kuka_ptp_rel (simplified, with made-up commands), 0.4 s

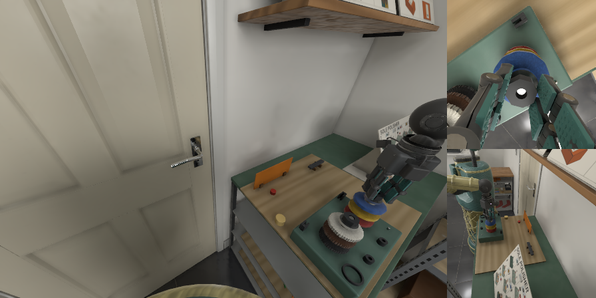R joints 135 46 59 116 -62 -81 46, 629 -184 208, 1 0 -100, 23 -97 0, 32. Torso joints 495. Camera 125 47 562, 70 45 -56, 54 -84 0

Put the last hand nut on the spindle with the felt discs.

PTP_REL {A1 5.20, A2 -2.51, A3 -6.84, A4 0.13, A5 2.87, A6 4.33, A7 43.41}
GRIP(21.9)
